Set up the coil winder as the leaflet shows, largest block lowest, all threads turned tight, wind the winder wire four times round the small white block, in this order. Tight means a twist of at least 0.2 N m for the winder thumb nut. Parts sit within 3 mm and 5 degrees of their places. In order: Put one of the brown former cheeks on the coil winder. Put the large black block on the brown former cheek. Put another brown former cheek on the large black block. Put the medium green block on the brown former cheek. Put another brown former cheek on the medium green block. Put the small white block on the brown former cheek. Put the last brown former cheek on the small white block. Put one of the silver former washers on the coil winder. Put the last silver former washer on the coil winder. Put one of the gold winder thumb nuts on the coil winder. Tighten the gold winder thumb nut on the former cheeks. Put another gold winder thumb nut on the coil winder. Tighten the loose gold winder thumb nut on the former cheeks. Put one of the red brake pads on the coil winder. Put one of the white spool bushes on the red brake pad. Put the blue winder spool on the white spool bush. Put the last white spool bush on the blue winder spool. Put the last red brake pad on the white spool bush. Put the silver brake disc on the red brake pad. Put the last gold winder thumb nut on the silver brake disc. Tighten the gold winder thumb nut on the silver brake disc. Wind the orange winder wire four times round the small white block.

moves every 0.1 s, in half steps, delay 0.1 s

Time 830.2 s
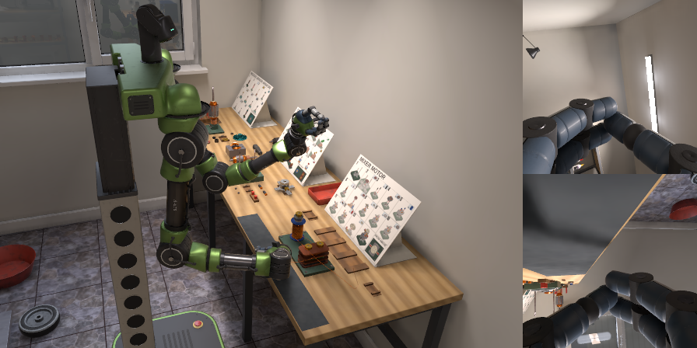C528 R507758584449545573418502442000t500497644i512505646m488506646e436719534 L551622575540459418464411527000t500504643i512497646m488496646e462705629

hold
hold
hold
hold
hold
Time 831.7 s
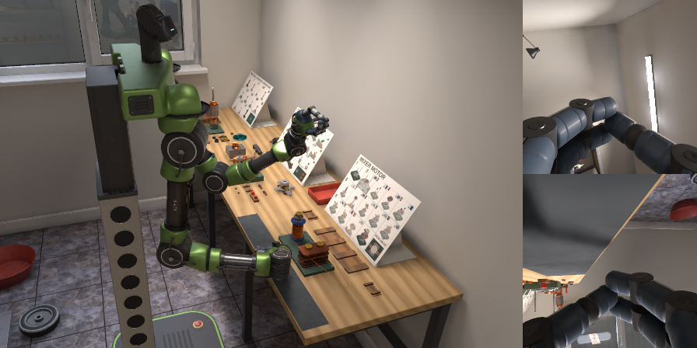C528 R507758584449545573418502442000t500497644i512505646m488506646e436719534 L551622575540459418464411527000t500505643i512497646m488496646e462705629

hold
hold
hold
hold
hold
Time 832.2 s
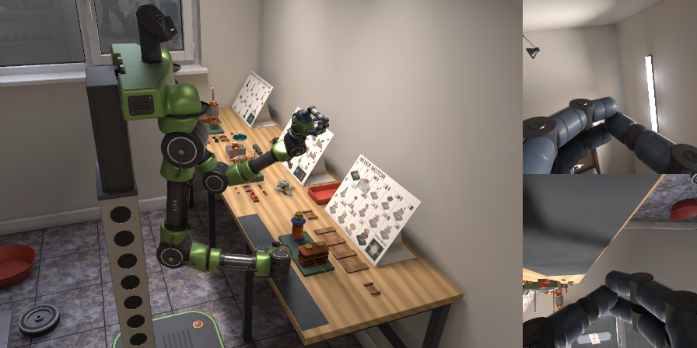C528 R507758584449545573418502442000t500497644i512505646m488505646e436719534 L551622575540459418464411527000t500505643i512497646m488496646e462705629

hold
hold
hold
Rm500499500
hold
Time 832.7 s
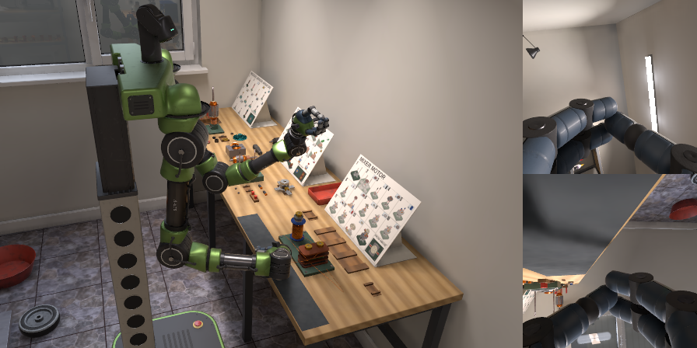C528 R507758584449545573418502442000t500497644i512505646m488505646e436719534 L551622575540459418464411527000t500505643i512497646m488496646e462705629

Rt500500501
Rt500501500i500500499
Ri500499500
Ri500499500
Li500501500
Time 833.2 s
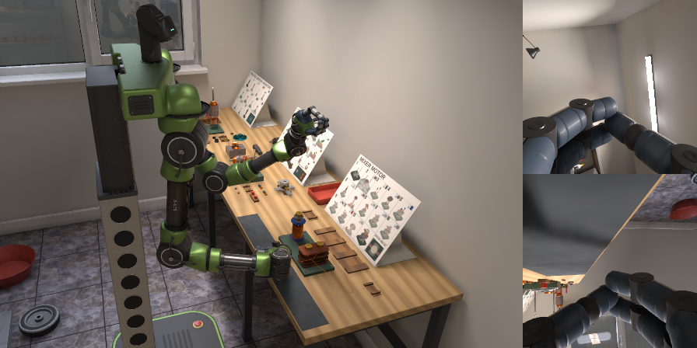C528 R507758584449545573418502442000t500497644i512505646m488505646e436719534 L551622575540459418464411527000t500505643i512497646m488496646e462705629

Li500501500
Li500500501
Li500499500
Li500499500
Rt500499500 Li500500499
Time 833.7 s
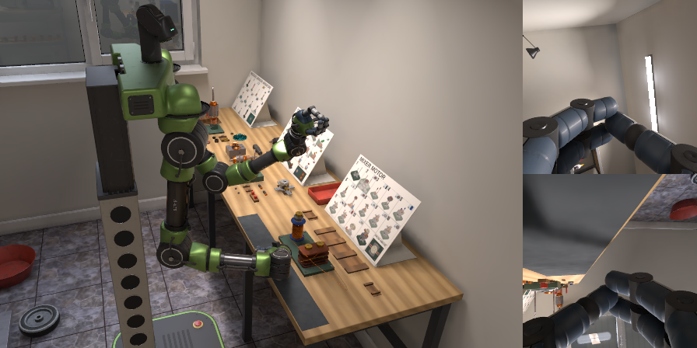C528 R507758584449545573418502442000t500497644i512505646m488505646e436719534 L551622575540459418464411527000t500505643i512497646m488496646e462705629

Rt500499500
Rt500500499i500500499
Rt500501500
Li500500501
hold
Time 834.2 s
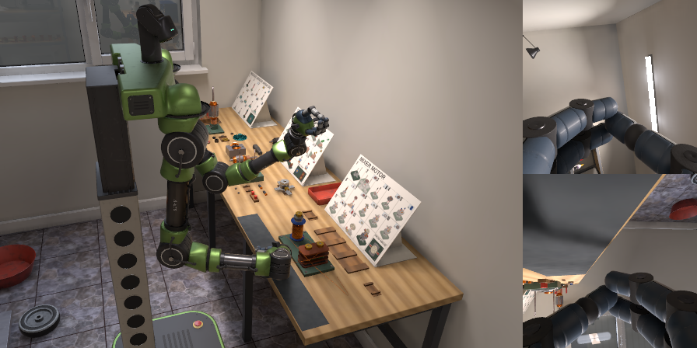C528 R507758584449545573418502442000t500497644i512505646m488505646e436719534 L551622575540459418464411527000t500505643i512497645m488496646e462705629

hold
hold
Rm500500499 Lt500500501
hold
Ri500499500
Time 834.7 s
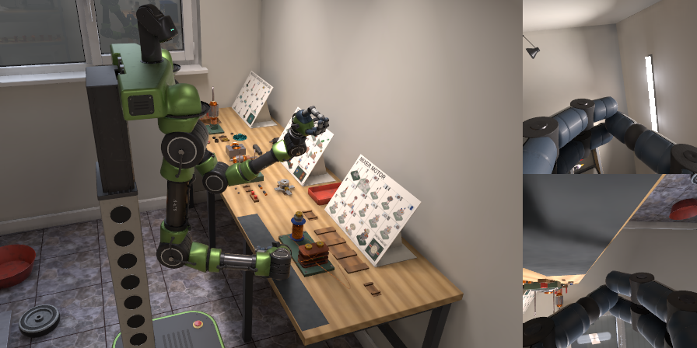C528 R507758584449545573418502442000t500497644i512506646m488505646e436719534 L551622575540459418464411527000t500505644i512497646m488496646e462705629

hold
hold
Rm500499500
hold
hold
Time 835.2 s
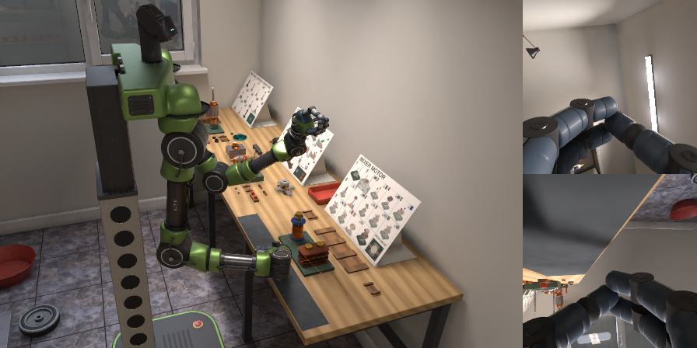C528 R507758584449545573418502442000t500498644i512505646m488506646e436719534 L551622575540459418464411527000t500505644i512497646m488496646e462705629

hold
hold
hold
hold
hold
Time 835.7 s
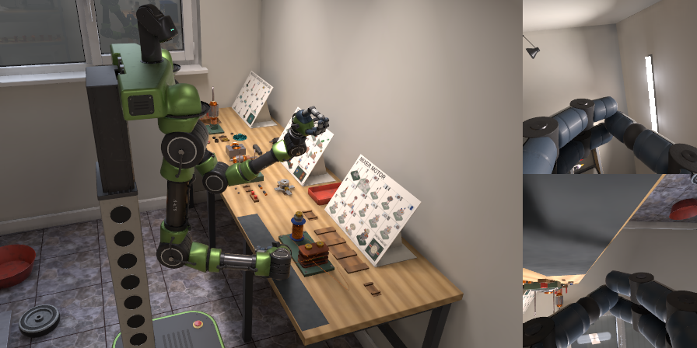C528 R507758584449545573418502442000t500498644i512505646m488506646e436719534 L551622575540459418464411527000t500505644i512497646m488496646e462705629

hold
hold
hold
hold
Lt500499500i500501499
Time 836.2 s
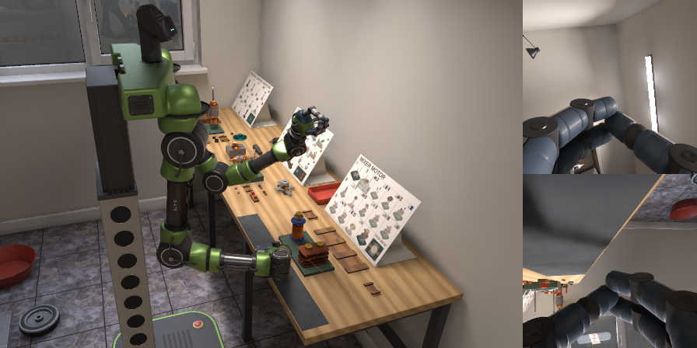C528 R507758584449545573418502442000t500498644i512505646m488506646e436719534 L551622575540459418464411527000t500505644i512497646m488496646e462705629

hold
hold
hold
hold
hold
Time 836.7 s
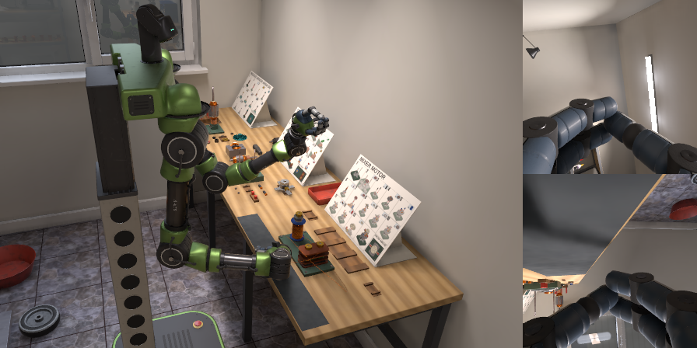C528 R507758584449545573418502442000t500498644i512505646m488506646e436719534 L551622575540459418464411527000t500504644i512497646m488496646e462705629

hold
hold
hold
hold
Li500501500
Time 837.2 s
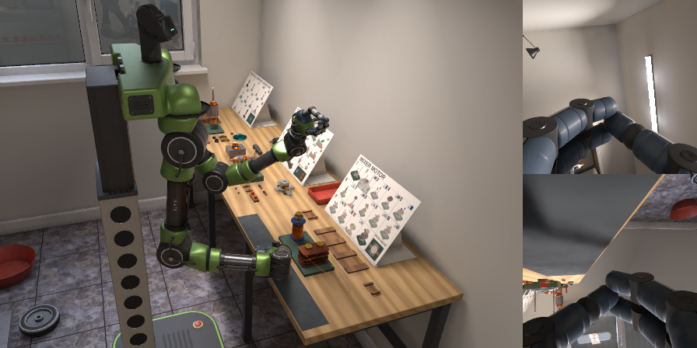C528 R507758584449545573418502442000t500498644i512505646m488506646e436719534 L551622575540459418464411527000t500504644i512497646m488496646e462705629

Lt500501500
hold
hold
hold
hold
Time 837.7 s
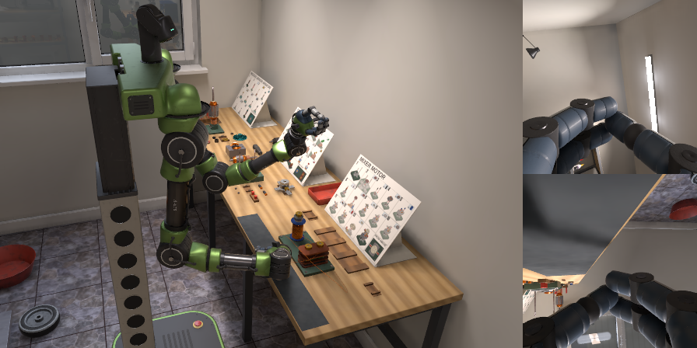C528 R507758584449545573418502442000t500498644i512505646m488506646e436719534 L551622575540459418464411527000t500505644i512497646m488496646e462705629

hold
hold
hold
hold
Lt500499500
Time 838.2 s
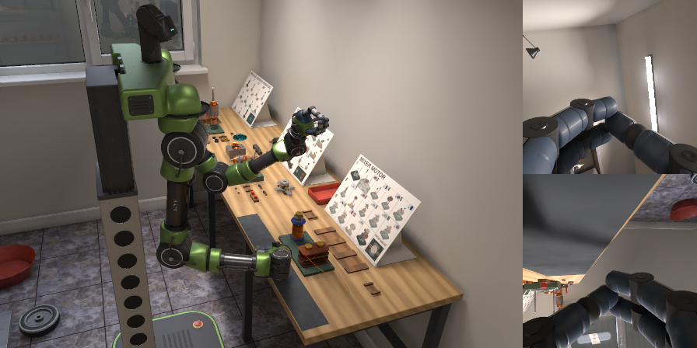C528 R507758584449545573418502442000t500498644i512505646m488506646e436719534 L551622575540459418464411527000t500505644i512497646m488496646e462705629

R499498503
R498498514 L489498506
R499496532501500497500 L482498509
R498496553503502496500t500499500 L470498516
R499494571504502495500 L462496522
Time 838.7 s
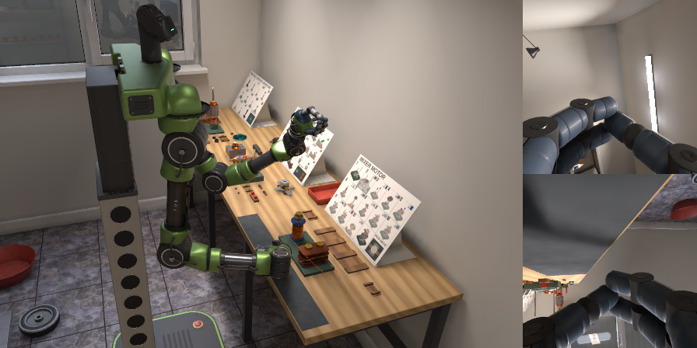C528 R507758586449545573418502442000t500498644i512505646m488506646e436719534 L550622576540459418464411527000t500504644i512497646m488496646e461706629

R499494580504502495500 L459498529
R499492584506502495500 L458500536
R502492585506502495500 L462504547
R503494584506502495500 L464508560
R507494582508502494500 L469514579497498499500
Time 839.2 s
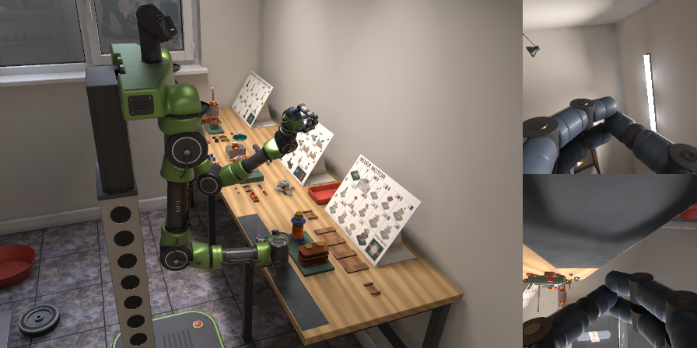C528 R508757602451544575418507443000t500497644i512505646m488505646e437719531 L542623583540459418464411527000t500504644i512497646m488496646e456709632

R509494581510502493500 L474518597494494501500
R511492573512502493500 L483518613490490503500
R513490563513502495500 L490516623488488504500
R514484544513502495500 L495510629488488502500
R514478531514502497500t500501500 L498502630488486502500
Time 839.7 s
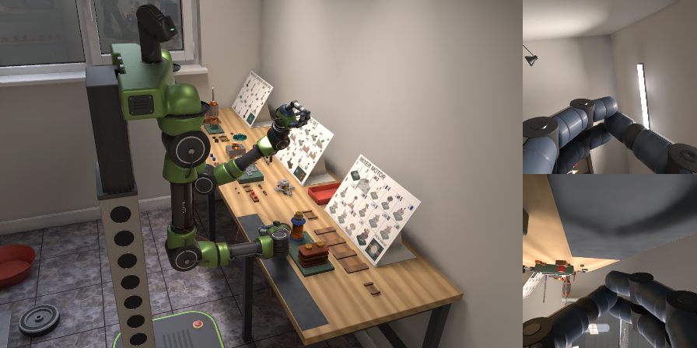C528 R510755617453540579418514444000t500497644i512505646m488505646e443720531 L539626604545456422464411529000t500504644i512497646m488496646e448713638

R513468516514502497500 L501492631487486500500
R512460505515502499500 L504482629487486500500
R512448498515502499500 L505474626487486500500
R511436492515500499500 L507468621487484500500
R511426490517502498500 L508468609487484500500
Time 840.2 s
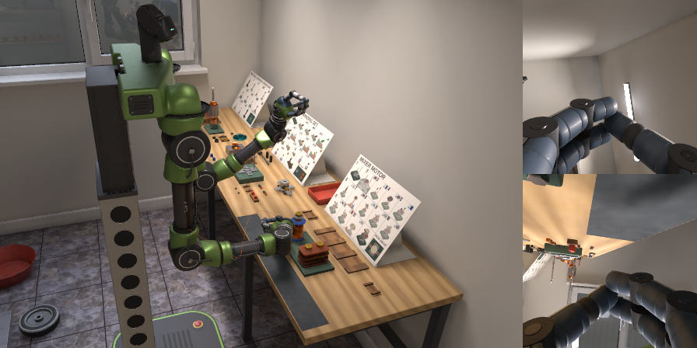C528 R514748620455533583418521447000t500497644i512505646m488505646e445720532 L540624630552450431462414533000t500504644i512497647m488496646e447713645

R510420488517502498500 L506468594489484501500
R511420487519504497500 L509470577489484501500t500500499
R515420485519504497500 L510472562490486503500
R522424477519504497500 L516478548492488502500
R528428472516504496500 L519480535494490501500
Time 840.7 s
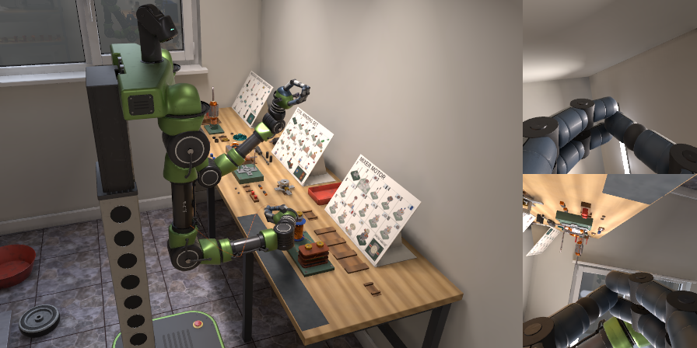C528 R517732618457524587417528452000t500497644i512505646m488505646e444720532 L543618648559446440459416535000t500505643i512497646m488496646e449711650

R535436464514506497500 L523486522496492500500
R539444459512506498500 L524488512496492500500
R539454459512506498500 L522490502497494499500
R535462464510504497500 L518492500
R523476475 L512496498499498498500
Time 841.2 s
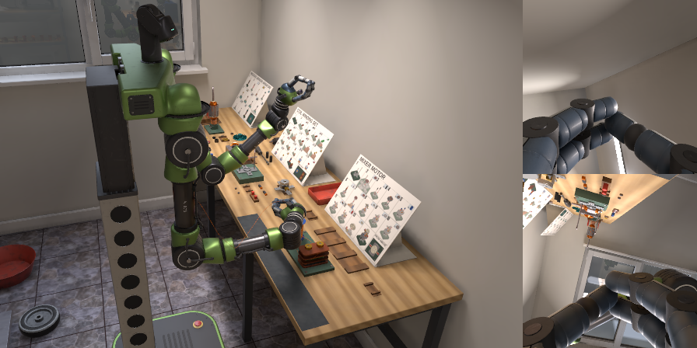C528 R524720611461516591416534458000t500497644i512505646m488505646e446720533 L548615652562444445457417536000t500505643i512497646m488496646e453709652

hold
hold
Lt500500501
hold
Lt500499500
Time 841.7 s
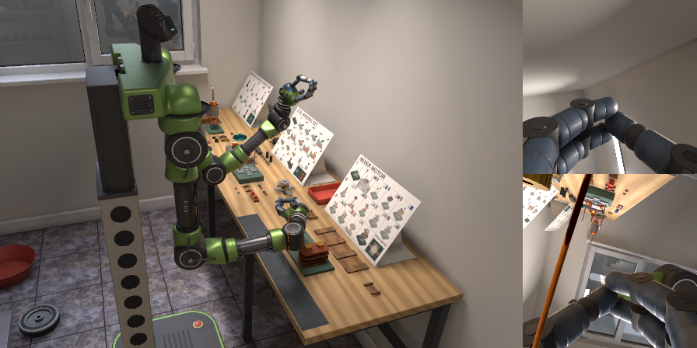C528 R526718608462514591416535459000t500497644i512505646m488505646e448720533 L549615652562444446457417536000t500505644i512497646m488496646e454709652

hold
hold
L498498496
hold
hold
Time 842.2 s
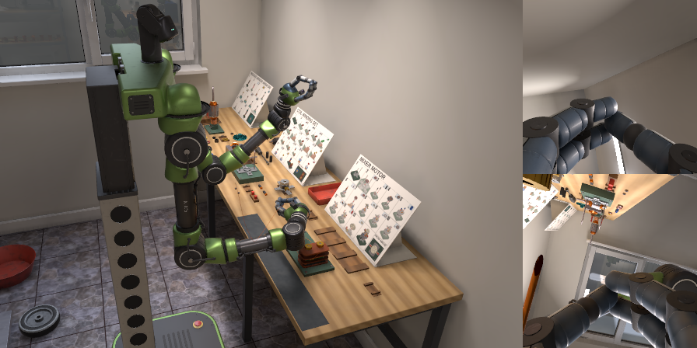C528 R526718608462514591416535459000t500497644i512505646m488505646e448720533 L549615652562444446457417536000t500505644i512497646m488496646e454709652

hold
hold
hold
hold
hold
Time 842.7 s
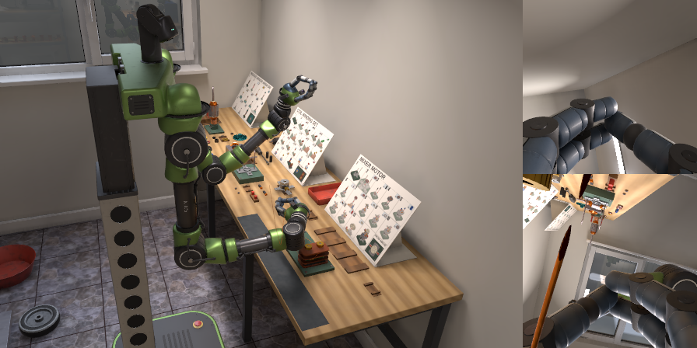C528 R526718608462514591416535459000t500497644i512505646m488505646e448720533 L549615651562444446457417536000t500505644i512497646m488496646e454709652

hold
hold
hold
hold
hold
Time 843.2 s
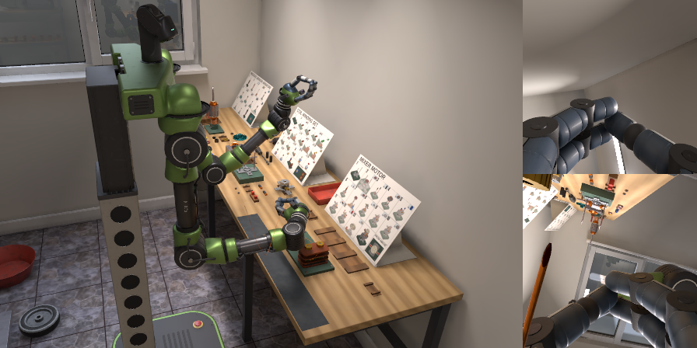C528 R526718608462514591416535459000t500497644i512505646m488505646e448720533 L549615651562444446457417536000t500505644i512497646m488496646e454709652

hold
hold
hold
hold
hold
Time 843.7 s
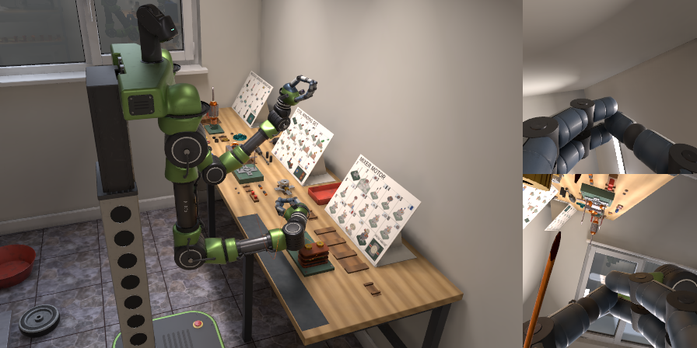C528 R526718608462514591416535459000t500497644i512505646m488505646e448720533 L549615651562444446457417536000t500505644i512497646m488496646e454709652

hold
hold
hold
hold
hold
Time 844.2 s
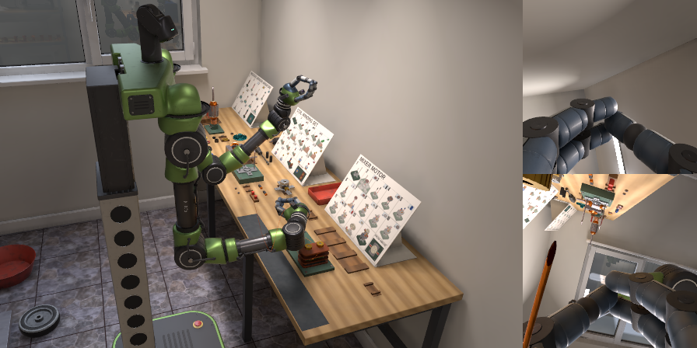C528 R526718608462514591416535459000t500497644i512505646m488505646e448720533 L549615651562444446457417536000t500505644i512497646m488496646e454709652

hold
Rt500499500
Rt500499500
Rt500500499
Rt500501500
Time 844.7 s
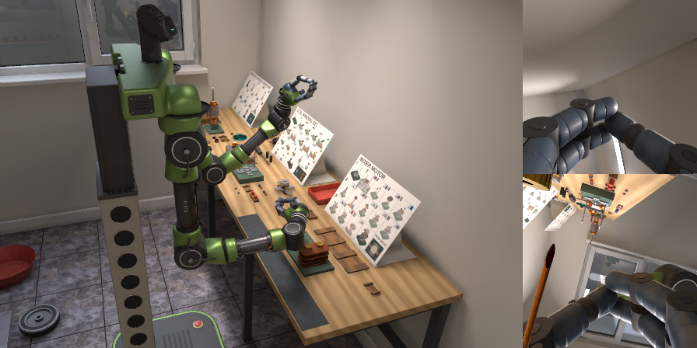C528 R526718608462514591416535459000t500497644i512505646m488505646e448720533 L549615651562444446457417536000t500505644i512497646m488496646e454709652

hold
hold
hold
hold
hold
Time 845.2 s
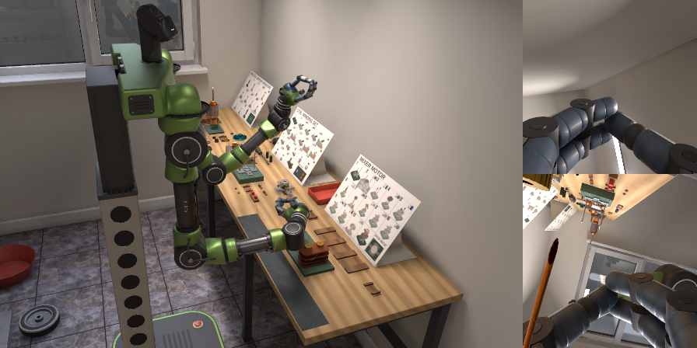C528 R526718608462514591416535459000t500497644i512505646m488505646e448720533 L549615651562444446457417536000t500505644i512497646m488496646e454709652

hold
hold
hold
hold
hold
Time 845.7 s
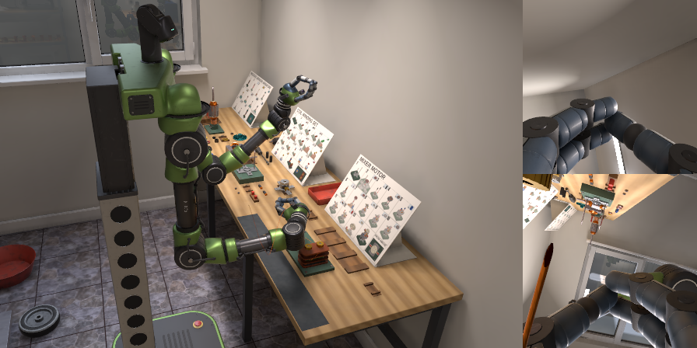C528 R526718608462514591416535459000t500497644i512505646m488505646e448720533 L549615651562444446457417536000t500505644i512497646m488496646e454709652

hold
hold
hold
hold
hold
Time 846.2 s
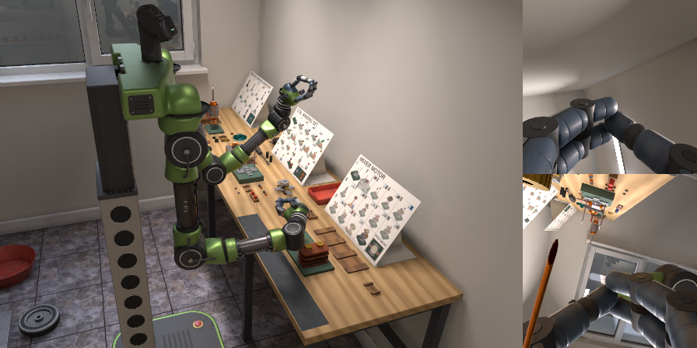C528 R526718608462514591416535459000t500497644i512505646m488505646e448720533 L549615651562444446457417536000t500505644i512497646m488496646e454709652

hold
hold
hold
hold
hold
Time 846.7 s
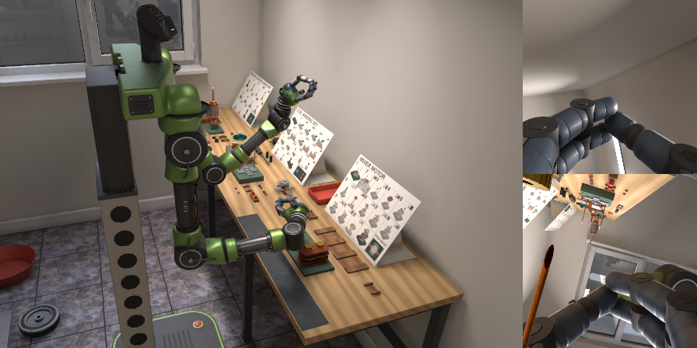C528 R526718608462514591416535459000t500497644i512505646m488505646e448720533 L549615651562444446457417536000t500505644i512497646m488496646e454709652

hold
hold
hold
hold
hold
